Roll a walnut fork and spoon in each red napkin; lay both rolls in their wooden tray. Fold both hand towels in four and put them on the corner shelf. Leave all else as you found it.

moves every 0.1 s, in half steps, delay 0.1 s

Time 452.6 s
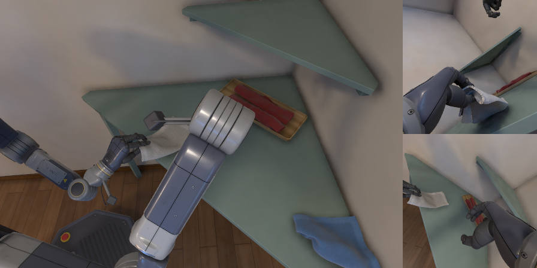C554 R498617329500600505505495600042t515518624i524575626m507576625r490540566l478539559e465616253 L441672363566539564472592472002t514466626i524450626m504449626r490457556l478458551e331674363

L503444507488498510500
L501444504488498510500
L498442502491498509500
L496442501491498509500
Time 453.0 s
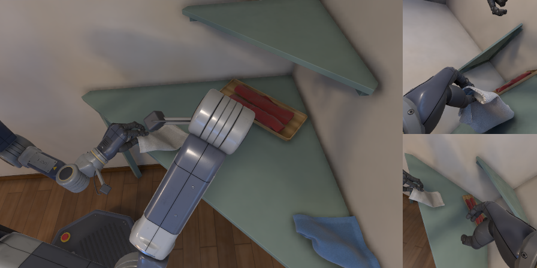C554 R498617329500600505505495600042t515518624i524575626m507576625r490540566l478539559e465616253 L442660364561550561465587464002t514466626i524450626m504449625r490457556l478458551e331674359

L494440499491500509500e506500436
L494438497491500509500e511496427
L493440495493498509500e515490419
L491444493493498509500e519484420
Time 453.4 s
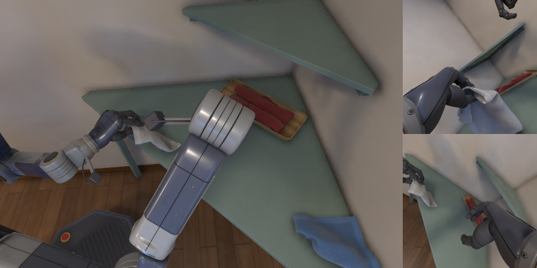C554 R498617329500600505505495600042t515518624i524575626m507576625r490540566l478539559e465616253 L441647364557559557459581458002t514466626i524450626m504449625r490457556l478458551e332674345

L491456491491500509500
L489468492491500509500
L485478490493500507500
L480488483495500503500
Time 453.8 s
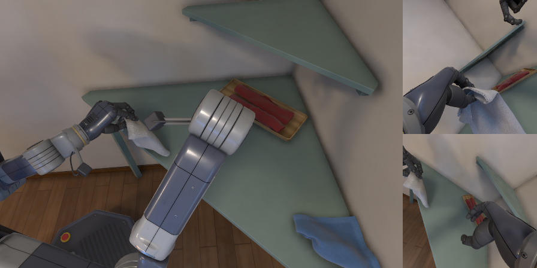C554 R498617329500600505505495600042t515518624i524575626m507576625r490540566l478539559e465616253 L439639362552567554454575452002t514466626i524450626m504449625r490457556l478458551e336671329

L477494476496500501500
L474494474497500504500
L475496476497500504500
L481498481495500503500
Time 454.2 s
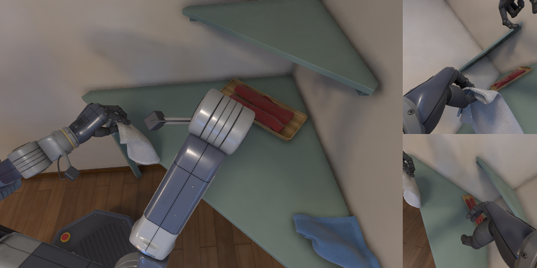C554 R498617329500600505505495600042t515518624i524575626m507576625r490540566l478539559e465616253 L435637356550569552452572451002t514466626i524450626m504449625r490457556l478458551e334670326

L487498490
L492498497
hold
hold
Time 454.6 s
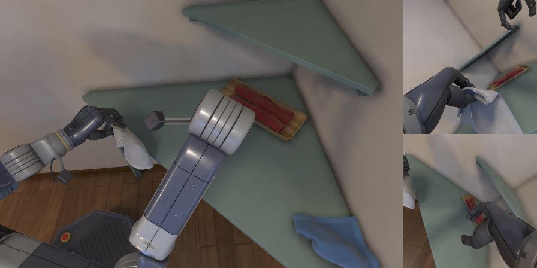C554 R498617329500600505505495600042t515518624i524575626m507576625r490540566l478539559e465616253 L433637354550571551451571449002t514466626i524450626m504450625r490457556l478458551e333669325

hold
hold
hold
hold
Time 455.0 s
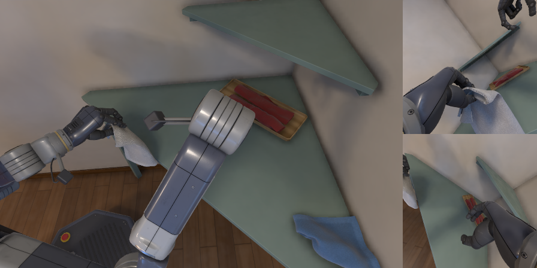C554 R498617329500600505505495600042t515518624i524575626m507576625r490540566l478539559e465616253 L433637354550571551451571449002t514466626i524450626m504450625r490457556l478458551e333669325

hold
hold
hold
hold
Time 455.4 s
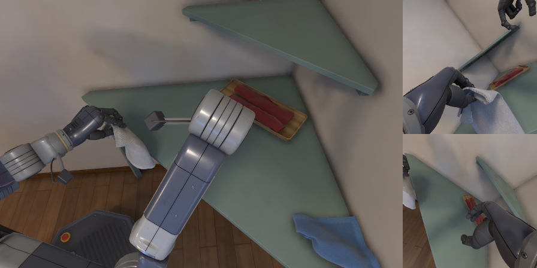C554 R498617329500600505505495600042t515518624i524575626m507576625r490540566l478539559e465616253 L433637354549571551451571449002t514466626i524450626m504450625r490457556l478458551e333669325

hold
hold
hold
hold
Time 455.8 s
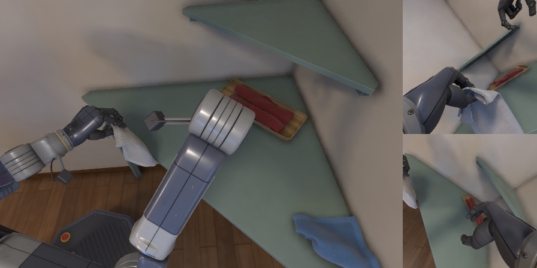C554 R498617329500600505505495600042t515518624i524575626m507576625r490540566l478539559e465616253 L433637354549571551451571449002t514466626i524450626m504450625r490457556l478458551e333669325

hold
hold
hold
hold
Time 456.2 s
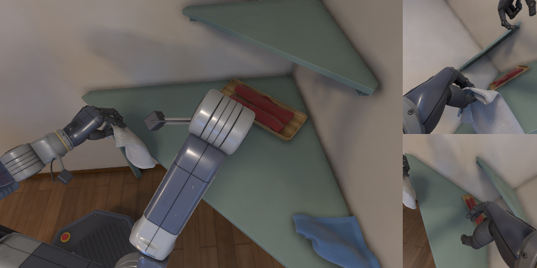C554 R498617329500600505505495600042t515518624i524575626m507576625r490540566l478539559e465616253 L433637354549571551451571449002t514466626i524450626m504450625r490457556l478458551e333669325

hold
hold
hold
hold
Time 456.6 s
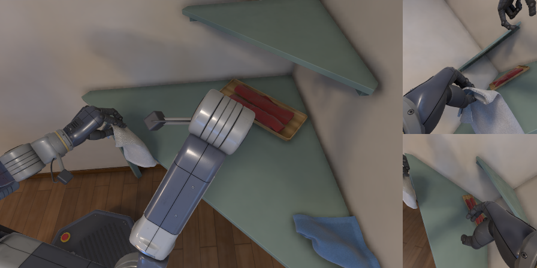C554 R498617329500600505505495600042t515518624i524575626m507576625r490540566l478539559e465616253 L433637354549571551451571449002t514466626i524450626m504450625r490457556l478458551e333669325

hold
hold
hold
hold
